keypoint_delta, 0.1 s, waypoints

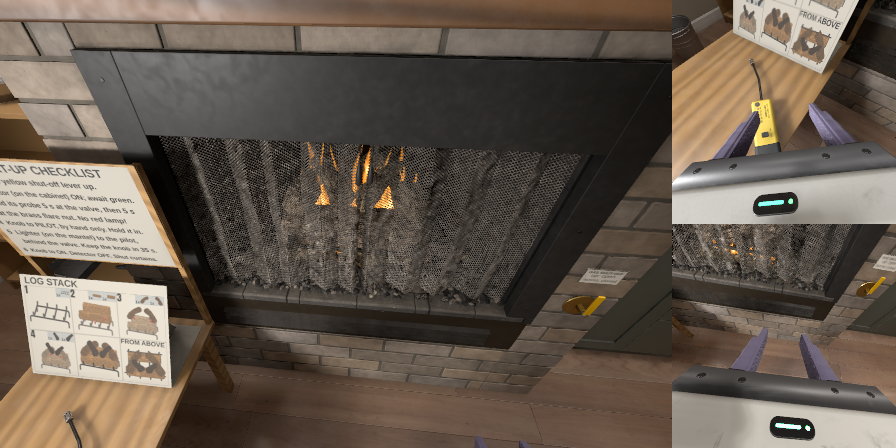R 274 608 146, 7 62 78, 100 0 -9, 60. L -475 790 120, -34 70 63, 82 -10 56, 92. Base. Head 6 40. Camera 1367, 0 64 77, 100 0 0

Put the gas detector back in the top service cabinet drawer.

R500500500500500501500500501 L485522475475523481486500464 B500500500 E497499
